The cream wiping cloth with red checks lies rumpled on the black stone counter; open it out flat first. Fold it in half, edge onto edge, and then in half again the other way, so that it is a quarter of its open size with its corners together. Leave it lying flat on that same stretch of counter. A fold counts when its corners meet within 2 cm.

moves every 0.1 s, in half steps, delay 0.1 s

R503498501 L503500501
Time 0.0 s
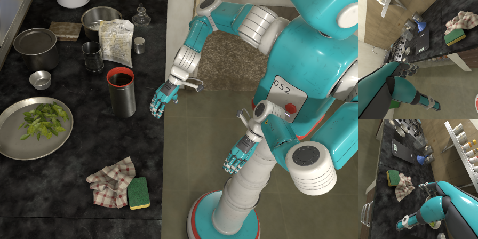C554 R501685395500600500430500429064t510492581i514569582m503570583r492570580l481569568e534645458 L549690357500600500570500571064t510508581i514431582m503430583r492430580l481431568e573635323

Re507514496
Re520536490
Re529550482 L504498500
Re533552478
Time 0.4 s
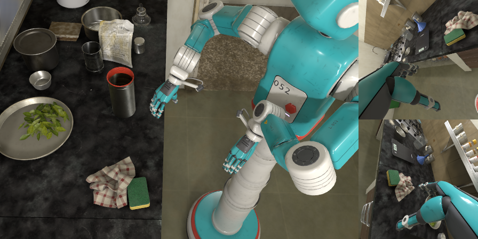C554 R501685395500600500430500429064t510492581i514569582m503570583r492570580l481569568e538652456 L549690357500600500570500571064t510508581i514431582m503430583r492430580l481431568e573636323

Re532552471
Re530548468
hold
hold
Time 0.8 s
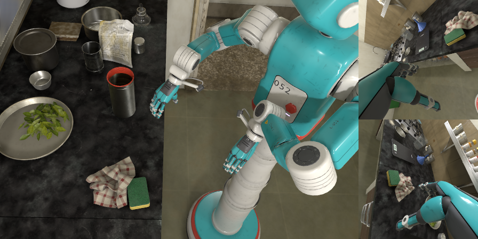C554 R501685395500600500430500428064t510492581i514569582m503570583r492570580l481569568e544660451 L549690357500600500570500571064t510508581i514431582m503430583r492430580l481431568e573635323

hold
R488488496500492500500t500508501i500493501m500492500r500492500l500494503 L497488502505502504500t500492501i500507501m500508500r500508500l500506503
R470476490500484500500t500512501i500488501m500488500r500488500l500491504 L489476502508506509500t500488501i500512501m500512500r500512500l500509504
R450464483498476501500t500512500i500488500m500488500r500488500l500491504 L482462501512510512500t500487500i500512500m500512500r500512500l500509504
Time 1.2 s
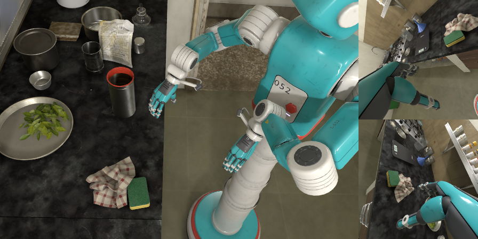C554 R498683394500600500434500425054t510499582i514563583m503563583r492563580l481564570e539659450 L547687358497600503572500570054t510501582i514437583m503437583r492437580l481436570e573634322

R438454479498470501500t500506500i500498500m500499500r500496500l500496501e423470481 L479452504515510514500t500494500i500504500m500504500r500505500l500506502
R432448476498466501500t501525496i500488499m500494499r500497500l501497501 L475448506518512515500t500486499i500506500m500504500r500505500l500505501
R430446477498464501500t500501500i500498500m500498500 L474448504519512516500t500497500i500503500m500504500
R431446479499466503500m500497500 L474450504518512517500t501482496i500508499m500505499
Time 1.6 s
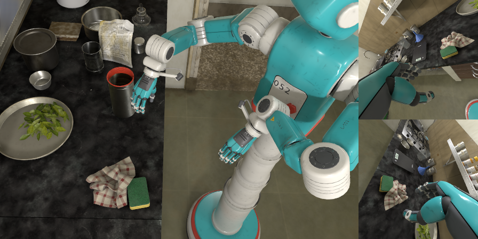C554 R483673389500600499454499411027t510517581i514552583m503556582r492557580l482559572e523651446 L541677359488598516577499563034t510488582i514446583m503444583r492445580l481444572e577628317

R436450480499468503500i500504500l500499500 L477452505517510516500t500504500i500501500m500502500e518472484
R451460485498476501500 L484462505514508512500i500499500e514478489
R468470489498482501500 L490474503510506508500
R485482495 L497486502505504504500
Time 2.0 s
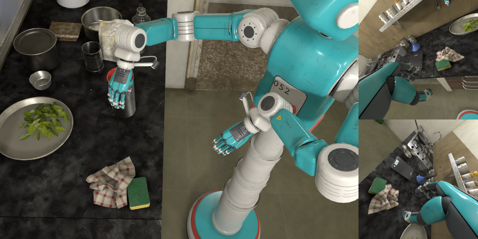C554 R471665386500600498472498404040t510506582i514555583m503556583r492556580l482557572e513644438 L537669360481594527581500558035t510491582i514447583m503446583r492445580l481444572e580623315

Lt500501500
hold
hold
hold
hold
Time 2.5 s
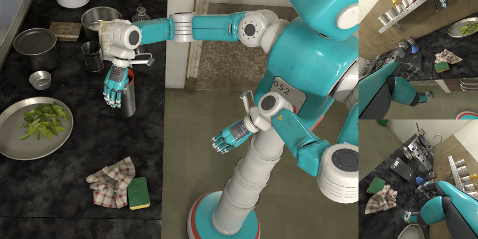C554 R471664386500600498473498404040t510506582i514556583m503556583r492556580l482557572e512643438 L536668360480594528582500558036t510492582i514446583m503446583r492445580l481444572e581623314

R507498500 L506500499
R510498501
hold
hold
hold
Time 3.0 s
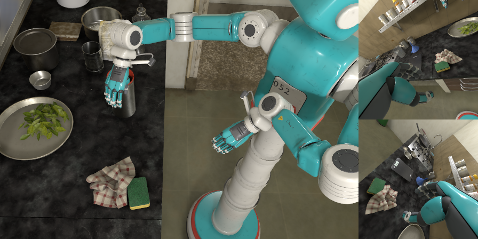C554 R471664386500600498473498404040t510506582i514556583m503556583r492556580l482557572e512643438 L537668360480594528582500558036t510492582i514446583m503446583r492445580l481444572e581623314

R504500500 L504500502
R504506500 L504506502e504520495
R505514501e499516494 L504514500e507544496
R505524501e498526497 L504524500e510558497
R505532501e497534495 L504532500e508566498
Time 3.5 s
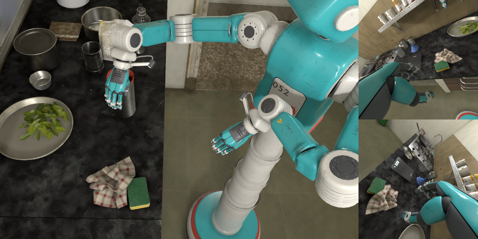C554 R471667386500600498473498404040t510506582i514556583m503556583r492556580l482557572e513646438 L537671360480594528582500558036t510492582i514446583m503446583r492445580l481444572e582631314

R504540502e498540497 L503540501e506572499
R503546501e498544497 L503548501e507576500
R504550500e500546496 L503552501e508578502
R505542501e498542497 L504544500e505566501
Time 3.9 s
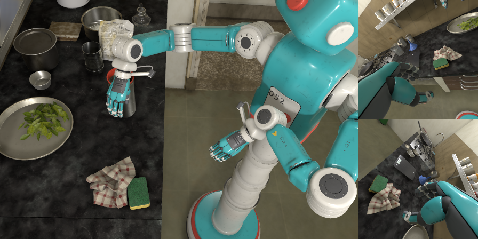C554 R471677386500600498473498404040t510506582i514556583m503556583r492556580l482557572e513656438 L537682360480594528582500558036t510492582i514446583m503446583r492445580l481444572e584647314

R505540501e498542497 L504540500e504560500
R505542501e498542497 L503540501e503558501
R504538502e497540495 L503538501e503556501
R504534502e495538496 L504536500e503552501
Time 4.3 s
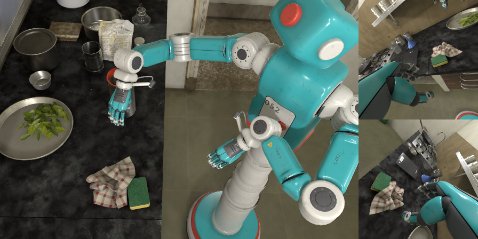C554 R471686386500600498473498404040t510506582i514556583m503556583r492556580l482557572e513664438 L537690360480594528582500558036t510492582i514446583m503446583r492445580l481444572e584659314

R504538500e497540495 L504540500e503554501
R504540500e497540495 L503540501e501554502
R505538501e498540497 L503538501e501554502
R504536502e496540498 L503538501e501552502
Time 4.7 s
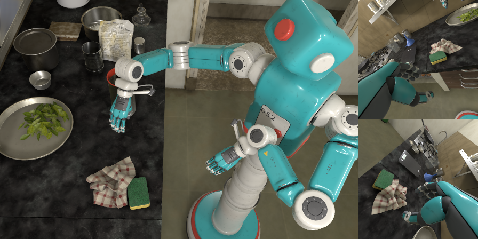C554 R471695386500600498473498404040t510506582i514556583m503556583r492556580l482557572e513673438 L537699360480594528582500558036t510492582i514446583m503446583r492445580l481444572e585671315

R504536502e495540496 L503538501e501552502
R504536500e495540496 L503538501e501552502
R504540500e498540497 L503540501e502554503
R505538501e496538498 L505538501e501552502
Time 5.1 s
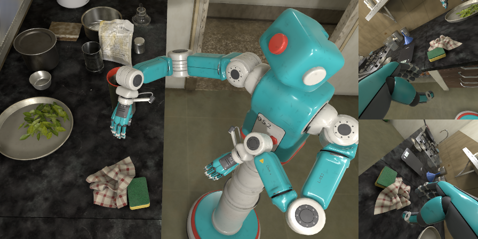C554 R471703386500600498473498404040t510506582i514556583m503556583r492556580l482557572e512681438 L537707360480594528582500558036t510492582i514446583m503446583r492445580l481444572e585682315

R504538502e496540498 L504538500e501552502
R503540501e495542496 L503540501e502556503
R504538500e497540495 L503540501e500554504
R505538501e498540497 L503538501e500552504
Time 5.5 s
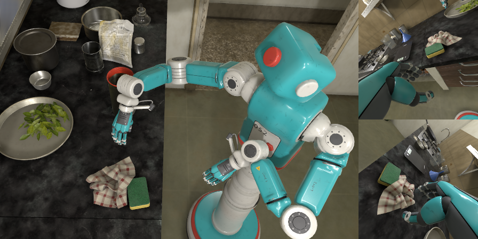C554 R471712386500600498473498404040t510506582i514556583m503556583r492556580l482557572e512689439 L537716360480594528582500558036t510492582i514446583m503446583r492445580l481444572e585694316

R504536502e496538498 L503536501e499550503
R504538502e496540498 L503538501e500554504
R504540500e496540498 L503540501e500556504
R504538500e496542498 L503540501e500558504
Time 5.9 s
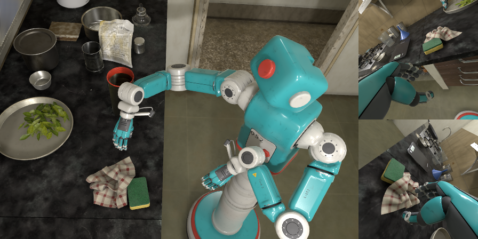C554 R471720386500600498473498404040t510506582i514556583m503556583r492556580l482557572e512698439 L537724360480594528582500558036t510492582i514446583m503446583r492445580l481444572e585706317

R504538502e496542498 L503540501e501560506
R504540502e498542497 L504540500e502562508
R505536501e496540498 L503536501e501560509
R505528501e495536499 L503530501e496556509
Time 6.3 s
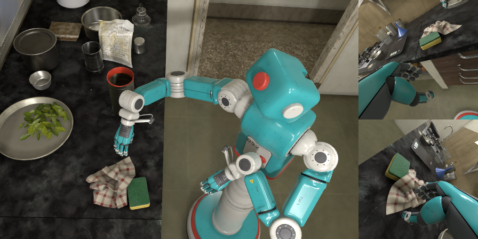C554 R471729386500600498473498404040t510506582i514556583m503556583r492556580l482557572e512707439 L537733360480594528582500558036t510492582i514446583m503446583r492445580l481444572e586719319

R503520501e493528497 L503520501e497548511
R503510501e495516496 L503510501e500534512
Le503518510
hold
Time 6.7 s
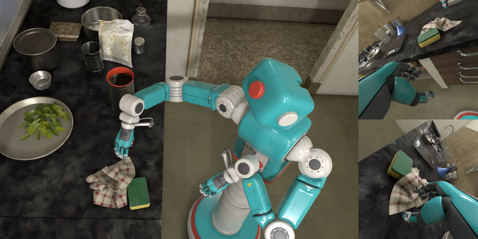C554 R471731386500600498473498404040t510506582i514556583m503556583r492556580l482557572e511710439 L537736360480594528582500558036t510492582i514446583m503446583r492445580l481444572e585726321

hold
hold
hold
R500518493500498500500t500501500i500499500m500499500r500499500l500499500
R494538487500494500500
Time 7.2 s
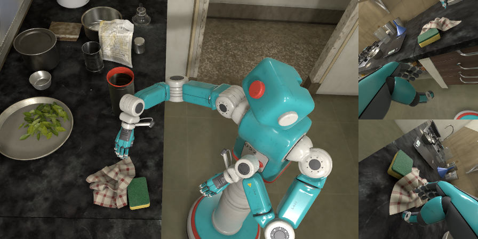C554 R471732386500600498473498404040t510506582i514556583m503556583r492556580l482557572e511711438 L537736360480594528582500558036t510492582i514446583m503446583r492445580l481444572e585726321

R493554485
R494562487500496500500
R499552494
R502538499
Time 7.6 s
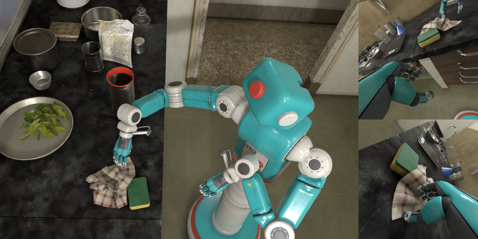C554 R469743382500600498476498403038t510507582i514555583m503555583r492556580l482556572e512716435 L537736360480594528582500558036t510492582i514446583m503446583r492445580l481444572e585726321

R504528500
R504522500
hold
hold
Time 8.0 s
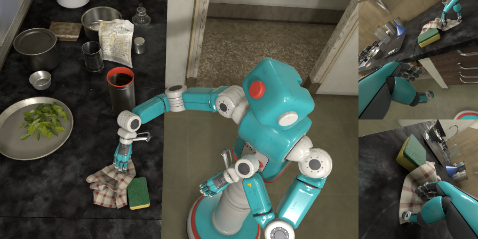C554 R469749382500600498476498403038t510507582i514555583m503555583r492556580l482556572e512718434 L537736360480594528582500558036t510492582i514446583m503446583r492445580l481444572e585726321

R503500501
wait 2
R503502501
hold
R503504501
Rm500499500r500496500l500496500
Rt500510499i500495499m500497499r500494500l500494500
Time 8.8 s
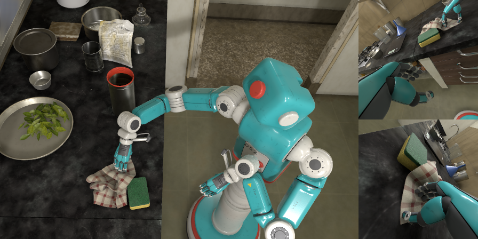C554 R469749382500600499476499403038t510507582i514555583m503555583r492555580l482555572e512718434 L537736360480594528582500558036t510492582i514446583m503446583r492445580l481444572e585726321

Rt501520496i500490498m500495499
Rt502527493i500486498m500493499r500496500l500497500
Rt502523493i500488498m500492499r500496500l500496500
Rt501511497m500493500r500494500l500494500
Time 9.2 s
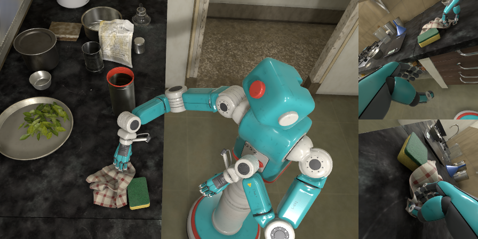C554 R469750382500600498476498403005t511530577i514542581m503548581r492549580l482550572e512718434 L537736360480594528582500558036t510492582i514446583m503446583r492445580l481444572e585726321

R505502501t500500501i500497500m500495500r500493500l500493500
Rt499495503m500497501r500493500l500494500
Rt499494503i500499501r500495500l500495500
Rt499494503i500501501r500496500
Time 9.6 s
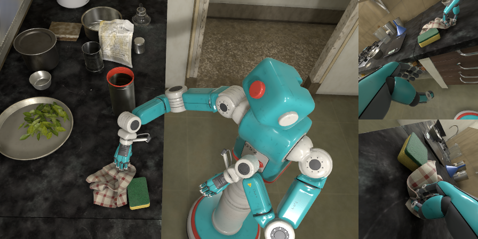C554 R469750382500600498476498403003t511528579i514539581m503542581r492541581l482542572e513718434 L537736360480594528582500558036t510492582i514446583m503446583r492445580l481444572e585726321

R504504502t500495502l500497500
Rm500500501r500498500
Rt500496501
Rt500495502i500503501m500501501r500501500l500502500
Rt499492502i500505501m500504501r500506500l500506500
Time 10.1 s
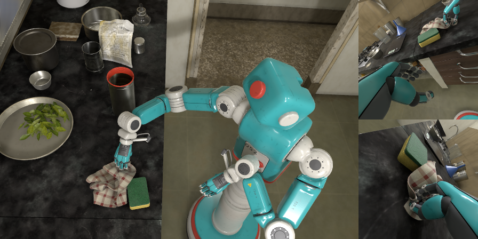C554 R469750382500600498476498403005t511525580i514540581m503542581r492538581l482539572e513718434 L537736360480594528582500558036t510492582i514446583m503446583r492445580l481444572e585726321

Rt499490502i500507501m500505501r500508500l500508500
Rt499489502i500507501m500505501l500507500
R503504501t499488502i500506501m500504501
Rt500495502i500503501m500502501r500497500l500497500
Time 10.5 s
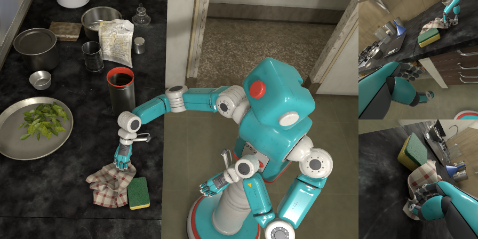C554 R469750382500600498476498403013t510522581i514545582m503545582r492546581l482547572e512718434 L537736360480594528582500558036t510492582i514446583m503446583r492445580l481444572e585726321

Rt501506499i500496500m500498500r500494500l500494500
Rt502515495i500491498m500495499
R504504500t503521490i500487496m500493498
Rt502517492l500498500
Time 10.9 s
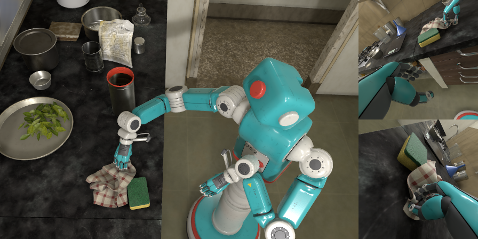C554 R469750382500600498476498403003t511529579i514540581m503543581r492541581l481542572e512718434 L537736360480594528582500558036t510492582i514446583m503446583r492445580l481444572e585726321

Ri499492497m500496499r500498500
R505502501l500498500
Ri499491497m500497499r500498500
R503504501t501510495i500491498l500498500
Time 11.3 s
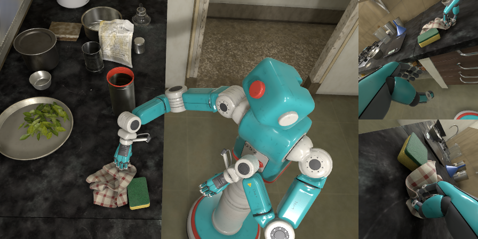C554 R469750382500600498476498403000t511531578i513540581m503540581r492539581l481540572e513718434 L537736360480594528582500558036t510492582i514446583m503446583r492445580l481444572e585726321

Rt501508497i500493498m500498500
Rt501509496i500492498r500499500
Rt502513493i500490496m500496499
Rt502514492i500489496r500498500l501499500
hold
Rm501496499
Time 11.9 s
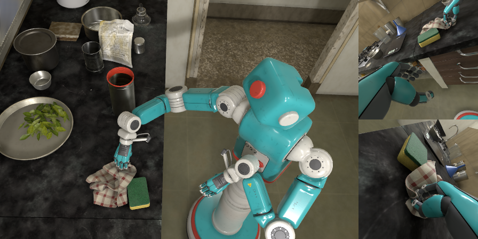C554 R469750382500600498476498403000t511531579i515540582m503538581r492536581l482538572e512718434 L537736360480594528582500558036t510492582i514446583m503446583r492445580l481444572e585726321

R505504501
hold
Rt501515492l500499500
Ri499488496
Rm500496498
Rr500499500
hold
R504500500 L503498501501500502500
R501482497498500501500 L499496503506500506500
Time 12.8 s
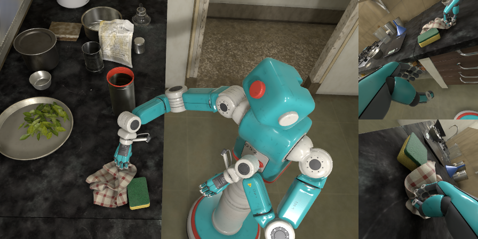C554 R469749382500600498476498403000t511532579i516539582m503538581r492535581l482537572e512718434 L537736360480594528582500558036t510492582i514446583m503446583r492445580l481444572e585726321

R497458495497502502500l500499500 L497492502511500507500
R494434494493506504500i497488495 L494490501515500510500
R495420496490508503500t502514492m500496499 L490488503517500513500
R497408502489514504500 L487486506519500516500
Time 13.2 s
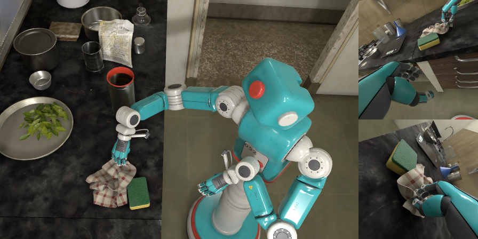C554 R467738381498600493473493404000t511533579i514540583m503538581r492535581l482536572e511714435 L534734361474589538582500558036t510492582i514446583m503446583r492445580l481444572e588727321

R500398507487518506500t502514492i499487495 L484484505521500515500
R503392510485520507500m500495498r500499500 L481482504521500515500
R504390511484522508500 L481482504522500517500
R504392511484522508500l500499500 L483484506522500517500
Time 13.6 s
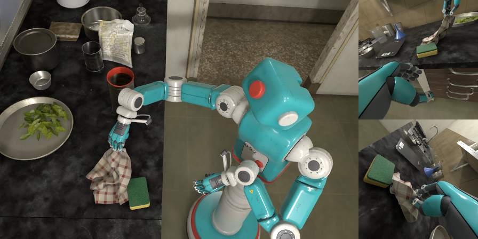C554 R467715382491598484460482410000t511533579i515540583m502537582r492535581l482536572e509707438 L530730362464578551582500558036t510492582i514446583m503446583r492445580l481444572e590729321

R508394514484522508500t502514491i498486494 L481484507521500515500
R518404522485524509500m501496498 L479486508520500514500
R528414530485524509500r500499500 L479488508520500514500
R530418534487526510500 L477488509518500515500
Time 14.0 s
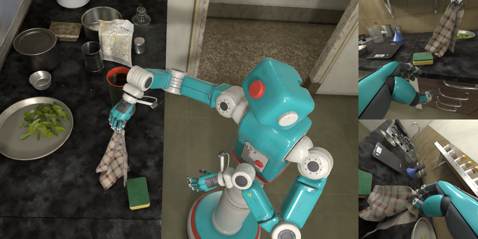C554 R469695387482595475447469421000t511533579i515540583m502537582r492534581l482535572e509702441 L525727364457565562582500558036t510492582i514446583m503446583r492445580l481444572e591731323

R532418534487526510500 L476488507517500513500
R532418534486526511500 L477488509517500513500e492504507
R531422532486524511500 L477488509517500513500
R525436527489520509500 L481490507514500512500
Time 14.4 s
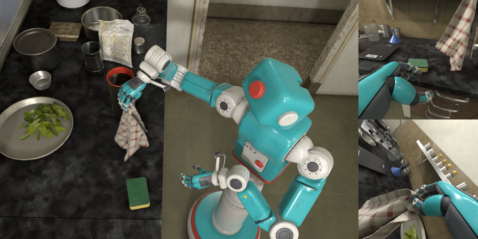C554 R475677393469590470436457436000t511534579i515540583m503537582r492533581l482535572e510697442 L519724366451553570582500557036t510492582i514446583m503446583r492445580l481444572e590732325

R520452521492516507500 L487492506511498507500
R513472511 L495496503507498503500
L500498500501500502500
R503498501
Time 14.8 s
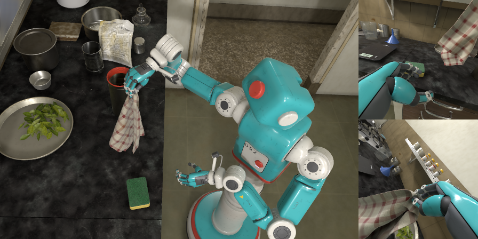C554 R477671396464588470433453442000t511534579i515540583m503537582r492533581l482535572e510693444 L517723367449547572582500558036t510492582i514446583m503446583r492445580l481444572e589733327

hold
hold
hold
hold
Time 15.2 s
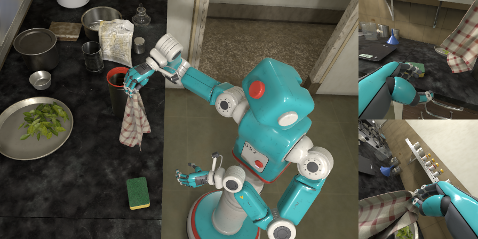C554 R477671396465588470433453442000t511534579i515540583m503537582r492533581l482535572e510693444 L517723367449547572582500558036t510492582i514446583m503446583r492445580l481444572e589733327

L504498502
hold
L503498501
hold
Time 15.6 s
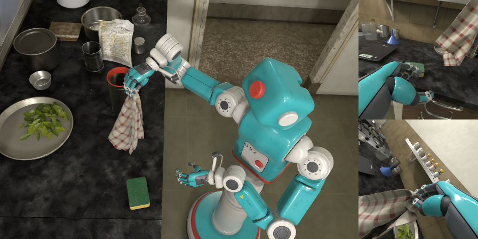C554 R477671396465589470433453442000t511534579i515540583m503537582r492533581l482535572e510693444 L517723367449547572582500558036t510492582i514446583m503446583r492445580l481444572e589733327

hold
hold
hold
hold
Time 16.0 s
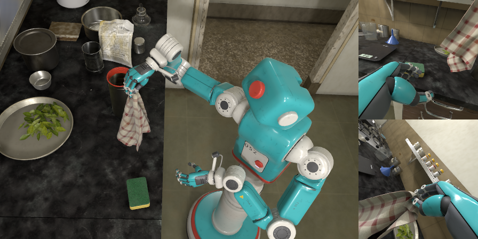C554 R477671396465589470433453442000t511534579i515540583m503537582r492533581l482535572e510693444 L517723367449547572582500558036t510492582i514446583m503446583r492445580l481444572e589733327

hold
hold
hold
hold
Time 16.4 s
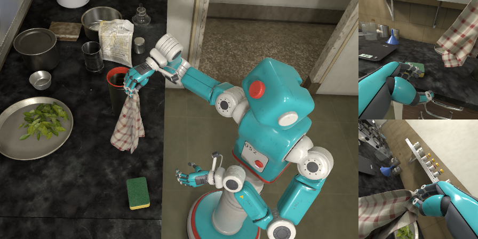C554 R477671396465589470433453442000t511534579i515540583m503537582r492533581l482535572e510693444 L517723367449547572582500558036t510492582i514446583m503446583r492445580l481444572e589733327

hold
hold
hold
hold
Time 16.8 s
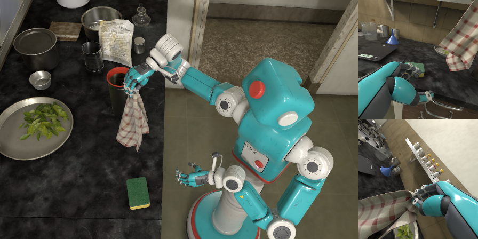C554 R477671396465589470433453442000t511534579i515540583m503537582r492533581l482535572e510693444 L517723367449547572582500558036t510492582i514446583m503446583r492445580l481444572e589733327

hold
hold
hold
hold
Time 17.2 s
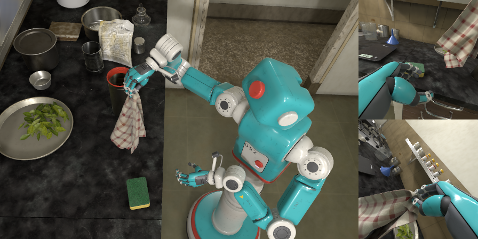C554 R477671396465589470433453442000t511534579i515540583m503537582r492533581l482535572e510693444 L517723367449547572582500558036t510492582i514446583m503446583r492445580l481444572e589733327

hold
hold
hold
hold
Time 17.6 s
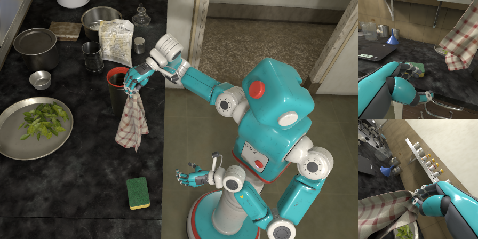C554 R477671396465589470433453442000t511534579i515540583m503537582r492533581l482535572e510693444 L517723367449547572582500558036t510492582i514446583m503446583r492445580l481444572e589733327

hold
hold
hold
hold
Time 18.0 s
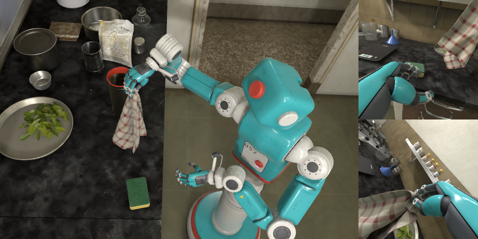C554 R477671396465589470433453442000t511534579i515540583m503537582r492533581l482535572e510693444 L517723367449547572582500558036t510492582i514446583m503446583r492445580l481444572e589733327

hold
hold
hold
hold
